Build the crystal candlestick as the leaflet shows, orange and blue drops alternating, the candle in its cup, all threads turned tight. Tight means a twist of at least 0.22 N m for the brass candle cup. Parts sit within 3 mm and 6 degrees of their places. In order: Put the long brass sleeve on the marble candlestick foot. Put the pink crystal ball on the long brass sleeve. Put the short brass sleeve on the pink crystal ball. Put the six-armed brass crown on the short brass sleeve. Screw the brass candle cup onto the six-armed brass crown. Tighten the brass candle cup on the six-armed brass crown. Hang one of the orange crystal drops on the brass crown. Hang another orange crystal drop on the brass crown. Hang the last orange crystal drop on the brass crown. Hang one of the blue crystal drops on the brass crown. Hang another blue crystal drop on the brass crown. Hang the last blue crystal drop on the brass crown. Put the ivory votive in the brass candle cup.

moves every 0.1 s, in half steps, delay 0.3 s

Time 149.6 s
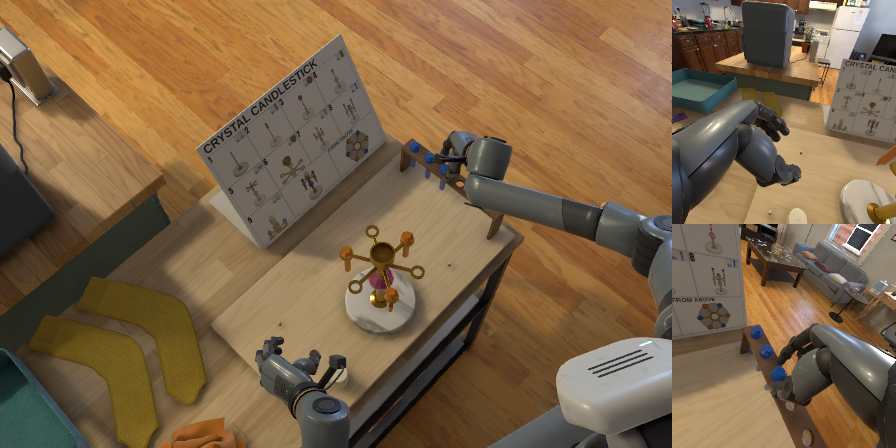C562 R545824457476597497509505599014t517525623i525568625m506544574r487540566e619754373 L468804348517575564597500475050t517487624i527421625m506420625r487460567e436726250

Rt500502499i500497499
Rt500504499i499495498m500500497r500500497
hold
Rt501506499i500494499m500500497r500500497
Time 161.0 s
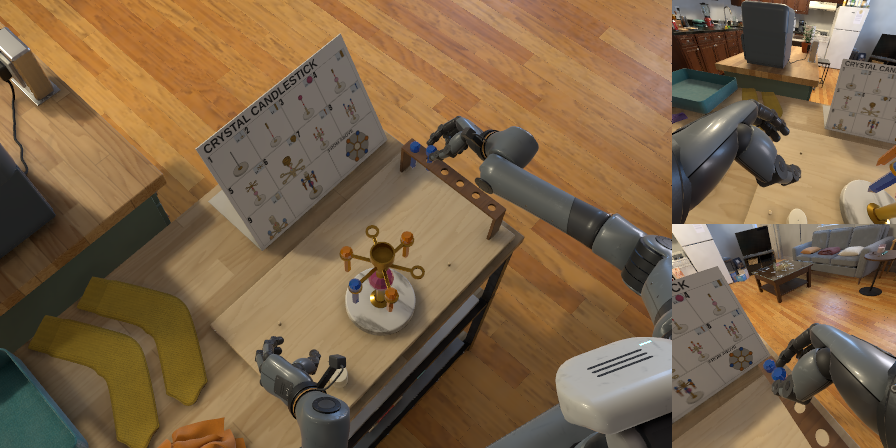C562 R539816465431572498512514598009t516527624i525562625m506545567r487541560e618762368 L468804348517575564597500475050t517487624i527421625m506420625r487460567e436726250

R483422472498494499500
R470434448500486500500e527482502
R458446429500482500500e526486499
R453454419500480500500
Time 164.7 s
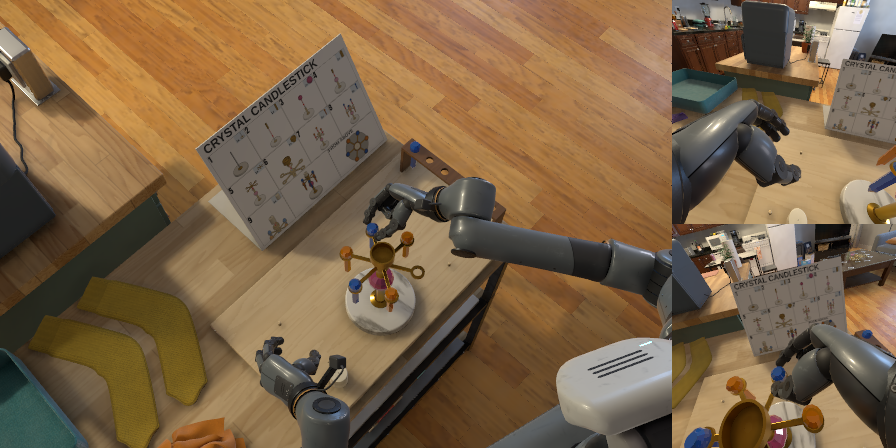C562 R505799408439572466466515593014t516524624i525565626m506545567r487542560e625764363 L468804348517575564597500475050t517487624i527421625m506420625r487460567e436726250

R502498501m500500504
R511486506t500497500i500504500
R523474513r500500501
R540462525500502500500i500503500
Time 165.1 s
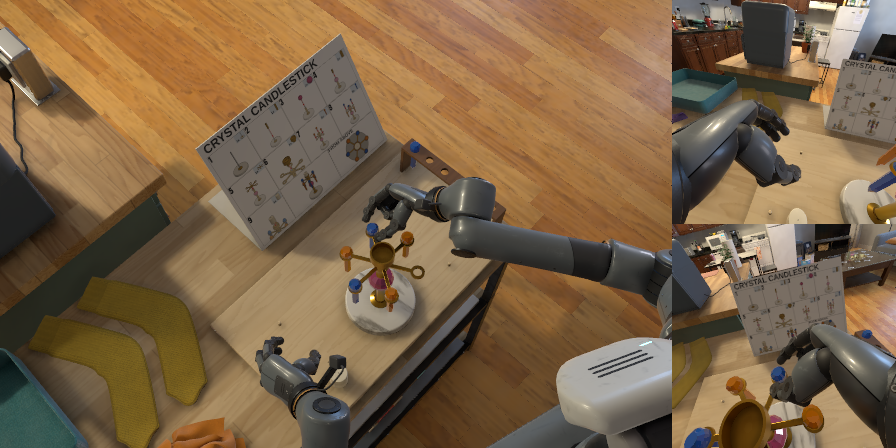C562 R505799408439572466466515593018t517523624i526569625m506544572r487541565e625764363 L468804348517575564597500475050t517487624i527421625m506420625r487460567e436726250

R551460540500504500500
R550484561500510500500
R545516579500514500500
R540536587500518500500
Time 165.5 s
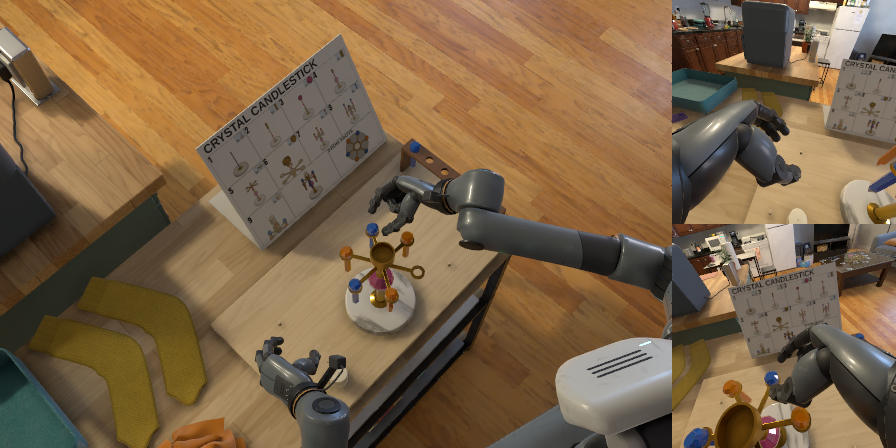C562 R511793412439572467467515593022t517520624i526573625m506544575r487541566e631760364 L468804348517575564597500475050t517487624i527421625m506420625r487460567e436726250

R537542590500520500500
R537544589500520500500e485502507
R538544587502520501500e482500508
R538544587502522501500
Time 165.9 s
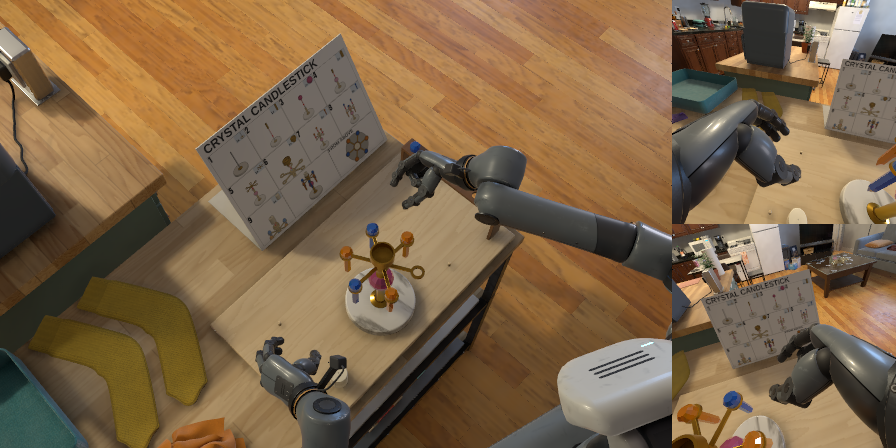C562 R520796427436572472476515596022t517520624i526573625m506544575r487541567e632759365 L468803348517575564597500475050t517487624i527421625m506420625r487460567e436726250

R536544586500522500500
R536544588501520498500
R536542586501520498500
R532538576500518500500
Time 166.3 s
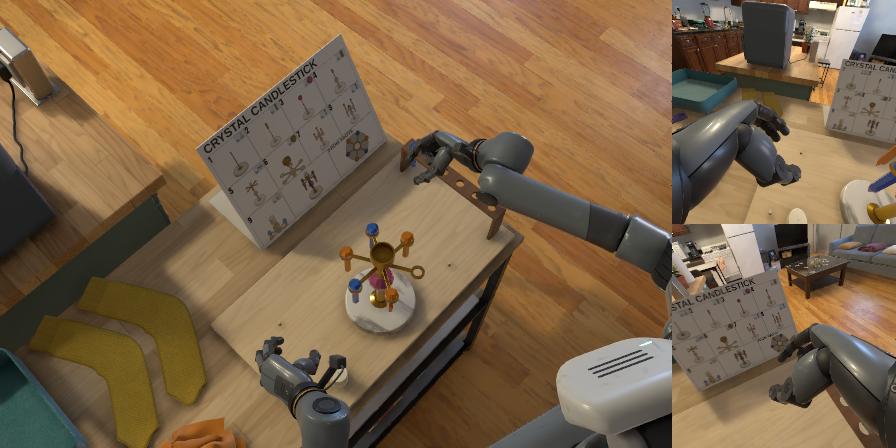C562 R529806448432572484492515599022t517520624i526573625m506544575r487541567e625759367 L468803348516575564597500475050t517487624i527421625m506420625r487460567e436726250

R526534563502516501500
R519524546503512499500
R513516528501508498500
R504506512
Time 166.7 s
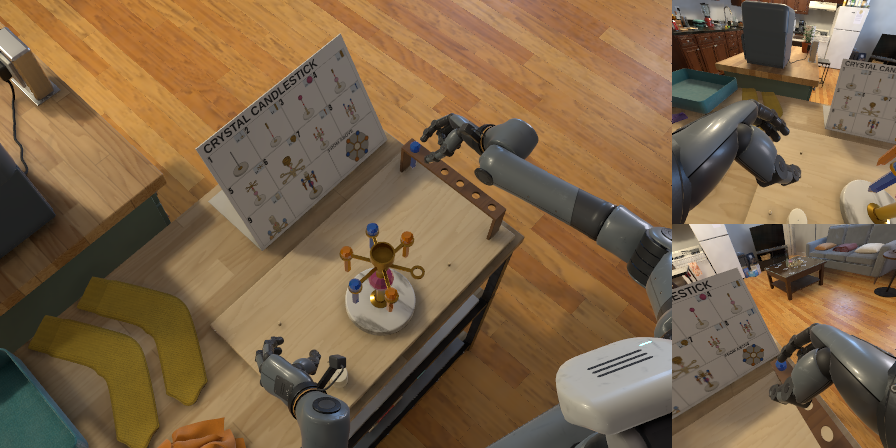C562 R536814464431572491504516599022t517520624i526573625m506544575r487541567e618759370 L468804348516575564597500475050t517487624i527421625m506420625r487460567e436726250

R500502504
hold
hold
hold
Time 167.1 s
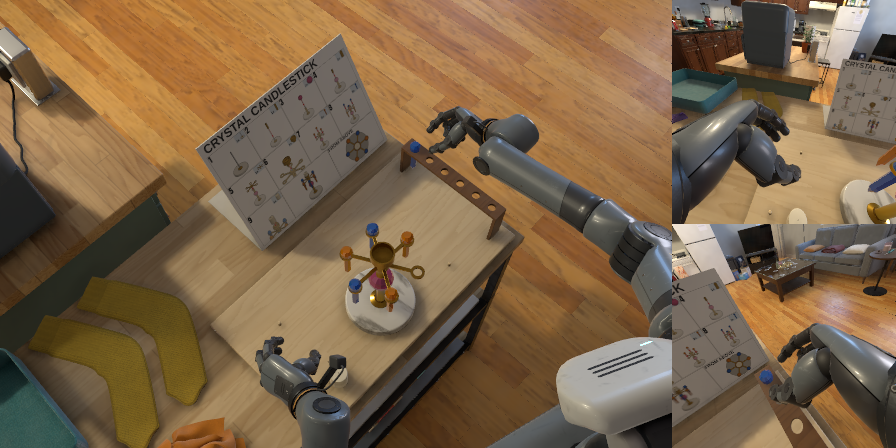C562 R539818471431572496510515598022t517520624i526573625m506544575r487541567e612758372 L468804348517575564597500475050t517487624i527421625m506420625r487460567e436726250

R489508502
R476518506
R469524508
R470526506t500504500i500497500
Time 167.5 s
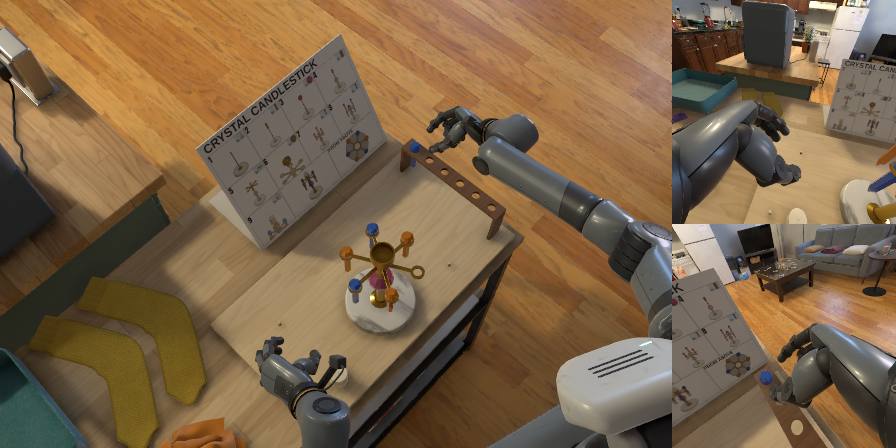C562 R538819472431572496510515598022t517520624i526573625m506544575r487541567e610758372 L468803348517575564597500475050t517487624i527421625m506420625r487460567e436726250

R474524501t500507500i499495500
R481518499
R491510501t500506500i499495500
R497502501t500505500i499495500
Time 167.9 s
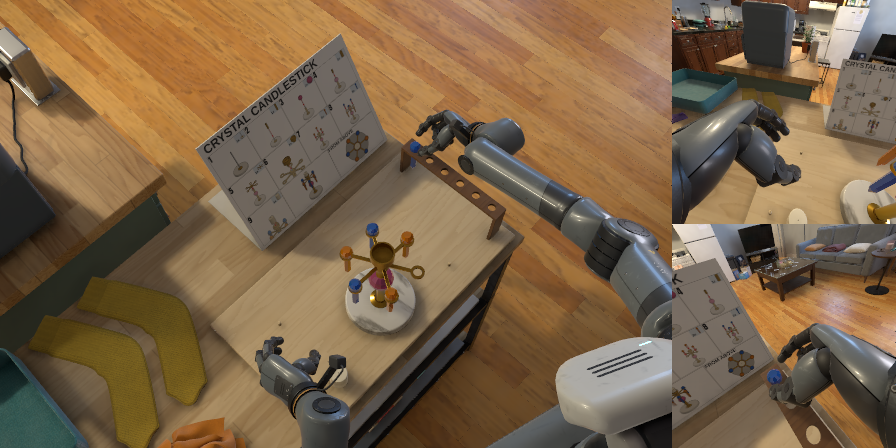C562 R532824473431572496510515598018t517523624i526571625m506544575r487541567e600757373 L468804348516575564597500475050t517487624i527421625m506420625r487460567e436726250

Rt500504500i499495500
Rt500505500i499495500
Rt501503499i500496499
Rt501505498i500495498m500500497r500500497
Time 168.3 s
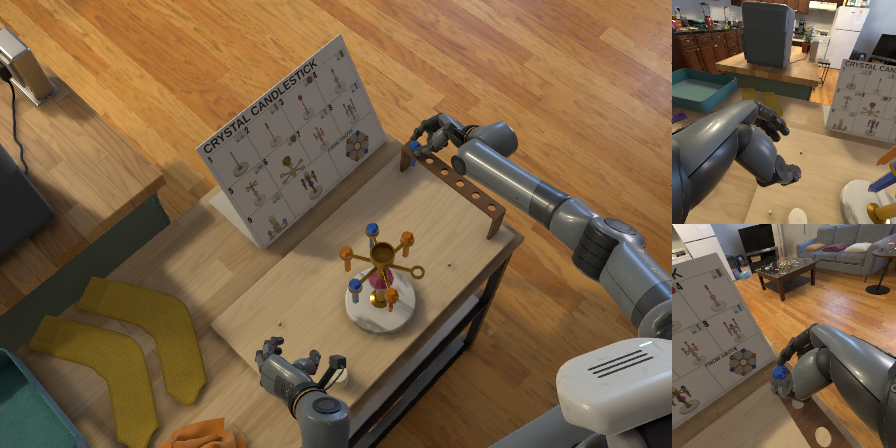C562 R530825473431572496510515598009t517529624i525565625m506544575r487541567e597756373 L468804348517575564597500475050t517487624i527421625m506420625r487460567e436726250

hold
Rt500508498i499493498m500500497r500500497
Rm500500497r500500497
hold
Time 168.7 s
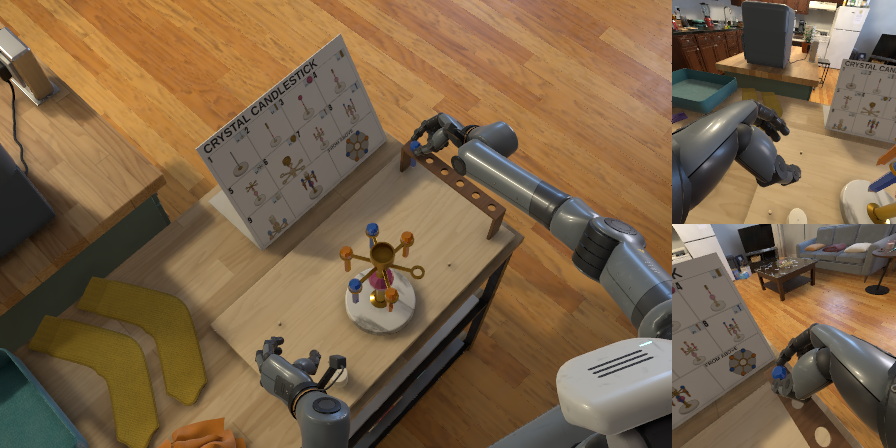C562 R531825473431572496510515598008t517529623i525564625m506544572r487541564e597756373 L468804348517575564597500475050t517487624i527421625m506420625r487460567e436726250

Rt501507499m500500497r500500497
R500498500
R500482500
R500462500
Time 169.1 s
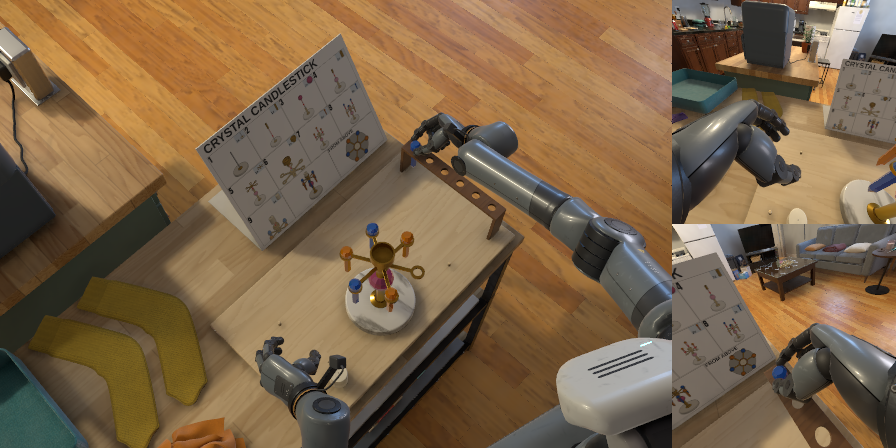C562 R531825473431572496510515598007t516530623i525564625m506544570r487541562e597756373 L468804348517575564597500475050t517487624i527421625m506420625r487460567e436726250

R502438501
R501420498
R501412498e550484508
R500410496e548480509
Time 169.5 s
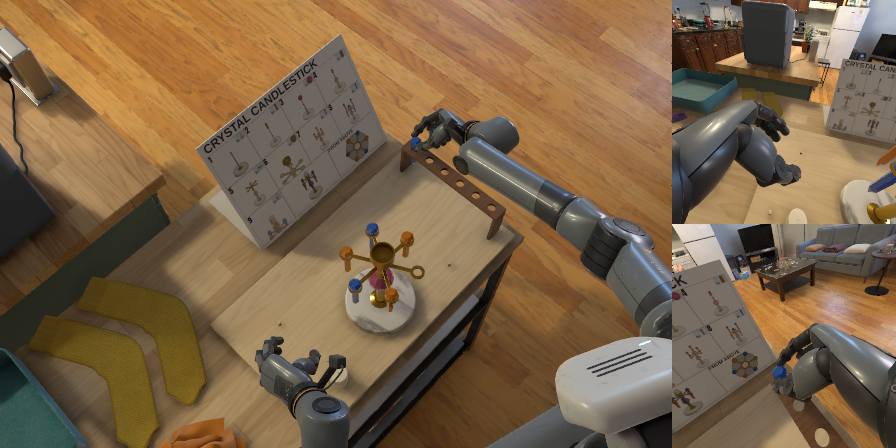C562 R530818473431572496510515598007t516530624i525564625m506544568r487541560e603757373 L468804348517575564597500475050t517487624i527421625m506420625r487460567e436726250

R503416482500502500500e551488502
R506424462500504500500t503507498m500500499r500501500
R511440431499508502500
R513456409499510502500
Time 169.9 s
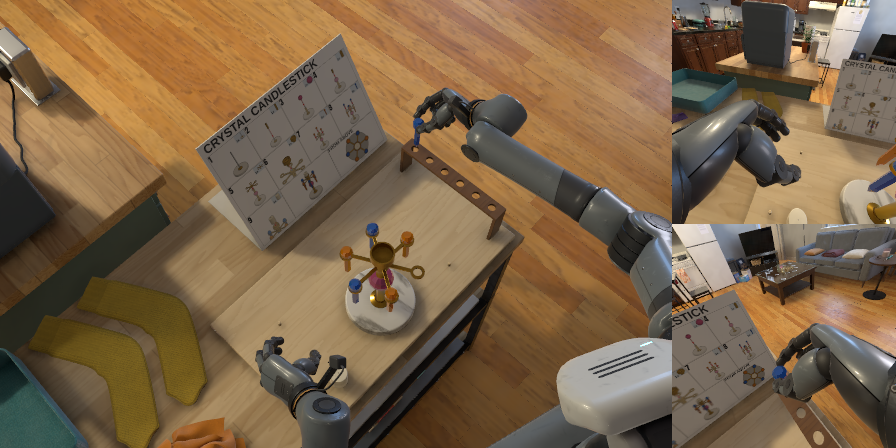C562 R531801472431572497511515598007t516530624i525564625m506544568r487541560e611754375 L468804348517575564597500475050t517487624i527421625m506420625r487460567e436726250

R514464399500512500500
R512466398500512500500
R511468397499512502500e551518459
R512470398499512502500e546514462
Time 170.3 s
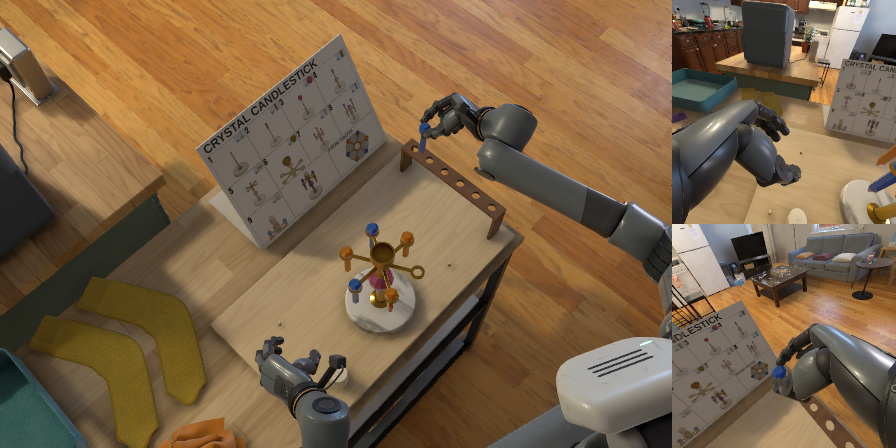C562 R533789457431572502517515597007t517530623i525565625m506544567r487542560e625757369 L468804348517575564597500475050t517487624i527421625m506420625r487460567e436726250

R513470396498512499500e538514461
R513470396498512499500e528514464
R513468396498512499500e523514466
R511470397498512499500e518514468
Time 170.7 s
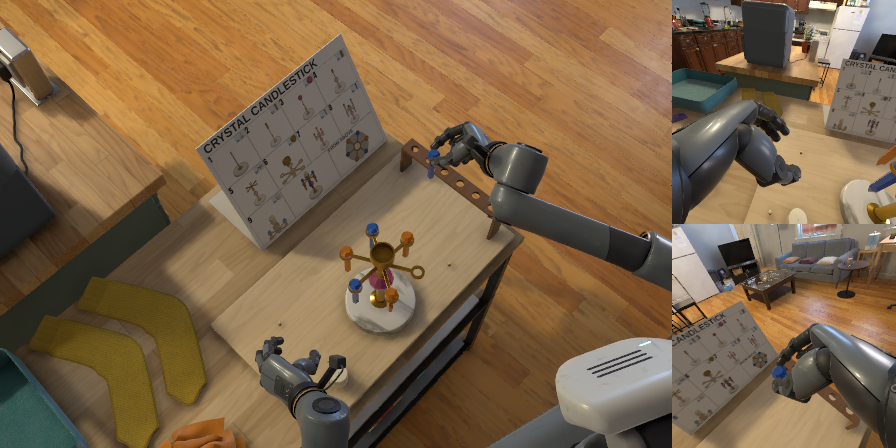C562 R535782435431572509527514595007t517530623i525565625m506544567r487542560e636761360 L468804348517575564597500475050t517487624i527421625m506420625r487460567e436726250

R506472398500512500500e508516473
R498478397500514500500e495522479
R480490399498514499500e470530489
R461500404498512499500e446536497
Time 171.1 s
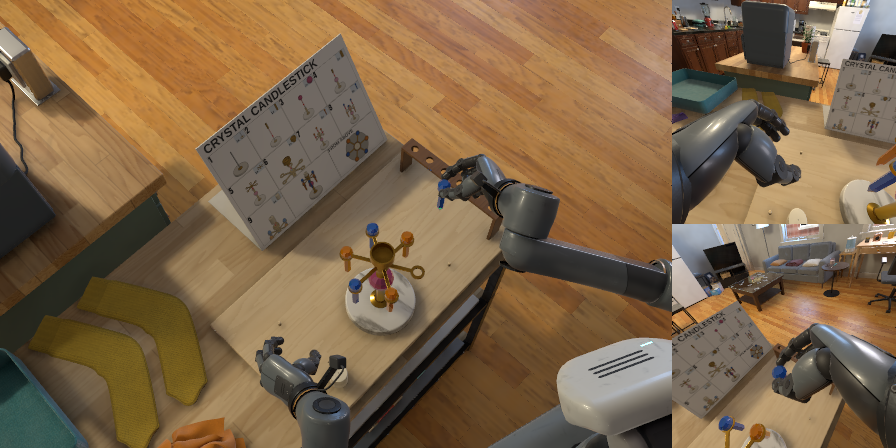C562 R538774411432572517537514592007t517530623i525565625m506544567r487542560e642765351 L468803348517575564597500475050t517487624i527421625m506420625r487460567e436726250

R451508420498512499500e435534502
R452512435498510499500e437530502
R464510454498506499500
R477508470
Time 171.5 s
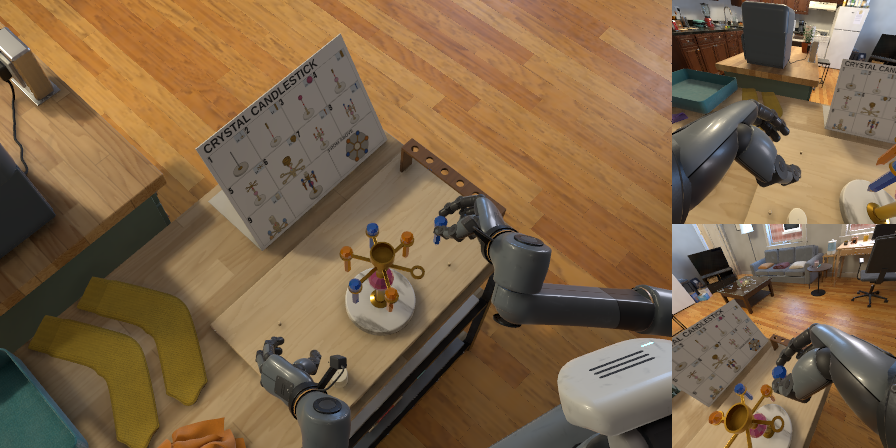C562 R533773393434572523546514588007t517530623i525565625m506544567r487542560e637770349 L468803348516575564597500475050t517487624i527421625m506420625r487460567e436726250

R488504485
hold
hold
R500500500
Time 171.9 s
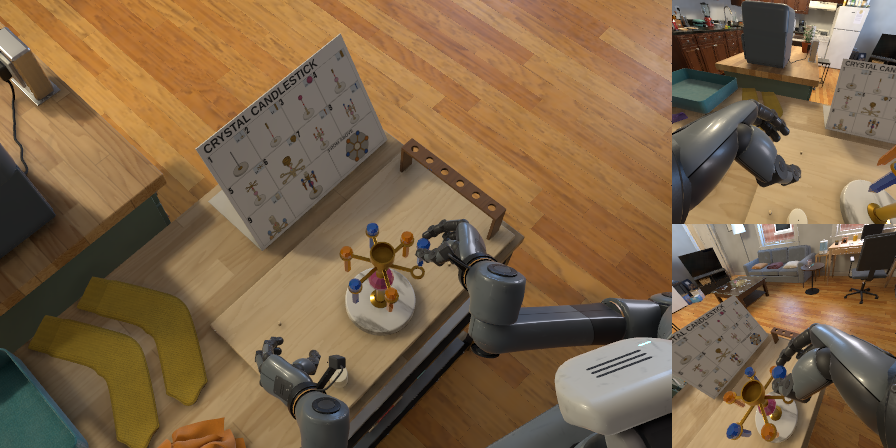C562 R526775384435572525549515586007t517530623i525565625m506544567r487542560e625775349 L468804348517575564597500475050t517487624i527421625m506420625r487460567e436726250

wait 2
R500514500
R499530502
R499550502e517502489
R498564499e520500486
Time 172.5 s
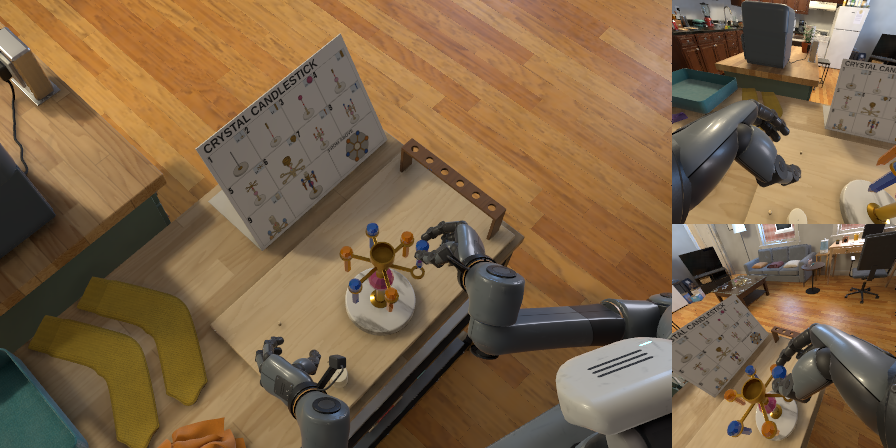C562 R526775384435572525549515586007t517530623i525565625m506544567r487542560e625775349 L468804348517575564597500475050t517487624i527421625m506420625r487460567e436726250

R500570500e521502484
R500564500e519502484
R501552498e513502488
R501538498t501505499i499494499e508500490
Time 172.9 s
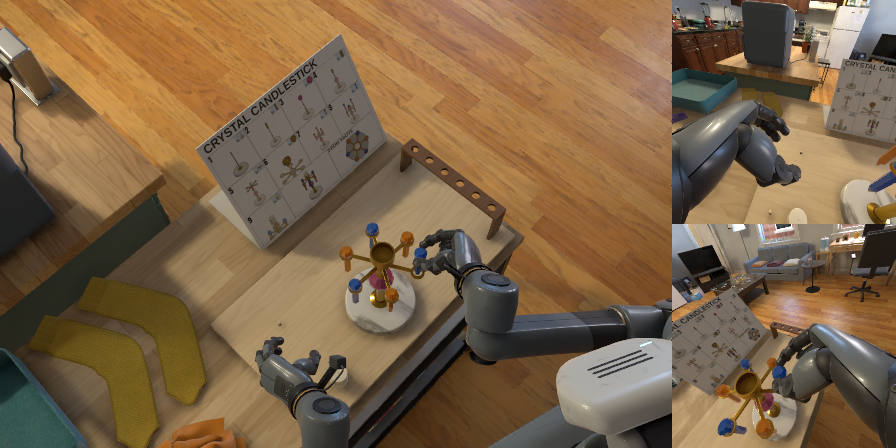C562 R526785384435572525549515586007t517530623i525565625m506544567r487542560e629776347 L468804348517575564597500475050t517487624i527421625m506420625r487460567e436726250

R501530498t500502500i500498500e505500493
R500524500t500499500i500501500e504500495
R500512500t500499500e501500498
Rt500498500i500502500
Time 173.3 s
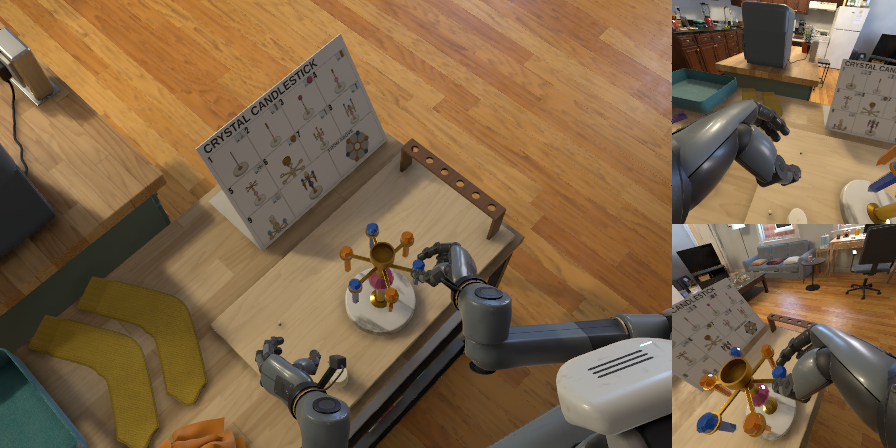C562 R526797384435572525549515586008t517530624i525565625m506544567r487542560e632776344 L468803348517575564597500475050t517487624i527421625m506420625r487460567e436726250

Rt500498500i500502500
Rt500494500i500505500m500500501r500500501
Ri500504500m500500504r500499504
Rm500500506r500499505
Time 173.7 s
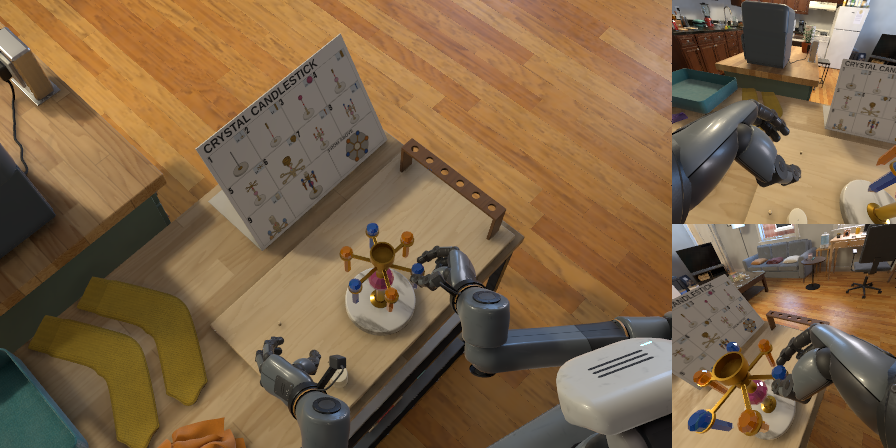C562 R526799384435572525549515586011t516528624i525567625m506544567r487542560e632776343 L468804348517575564597500475050t517487624i527421625m506420625r487460567e436726250

Rm500500505r500499505
R504496500t500498500i500501500m500500504 L503504499i500499500m500499500
R515484495t501494500i501505500 L508516496500504500500e505518493
R529470490r500500501 L515534493497508501500e509536486
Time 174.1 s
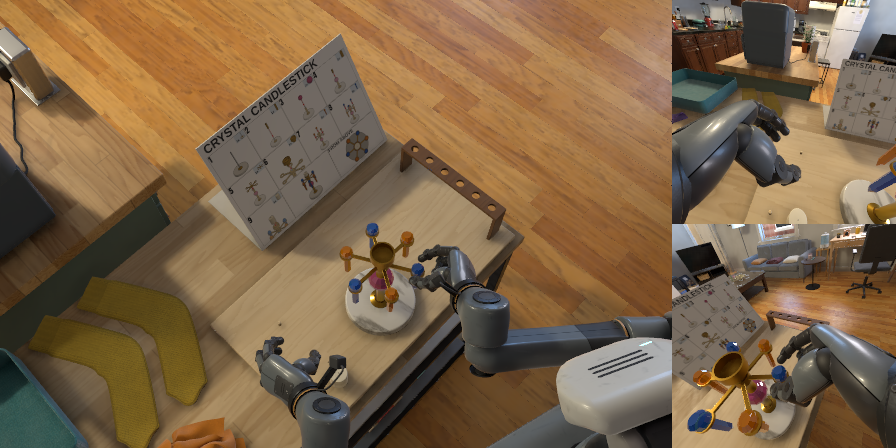C562 R526799384435572525549515586018t516523624i526571625m506544573r487540565e632776343 L468804348517575564597500475050t517487624i527421625m506420625r487460567e436726250

R544454484 L525558486496512500500e516554480
R557462491503496499500 L532574482496514500500e522568476
R561502519509484493500 L537582480497516503500e530576471
R559542543514476490500 L537580480497518503500e535572468
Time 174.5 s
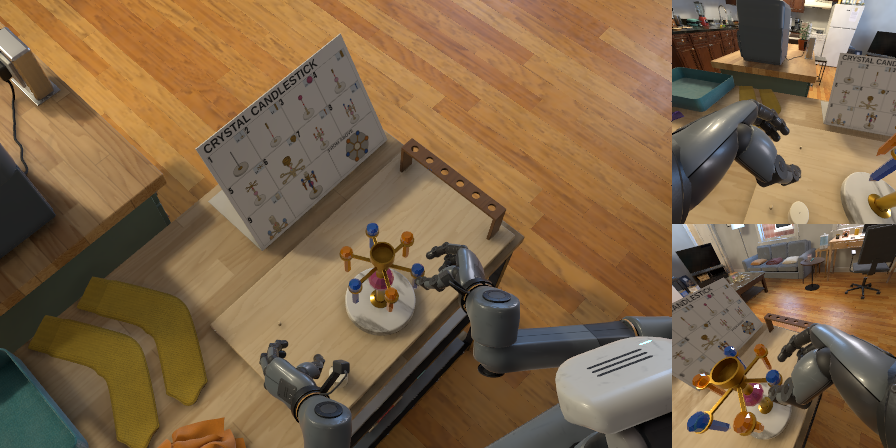C562 R530795383435572525549515586025t517518624i526575625m506544575r487540566e635775343 L470809347519576562596500471051t517487624i527420625m506419625r487460567e436730249

R552554549514476490500 L533572485496516500500e535560470
R542546541512478492500 L526558488496512500500e532550476
R529532530509484493500 L516540491497508501500e523534483
R519522518504492495500 L509526493500504500500e515520488
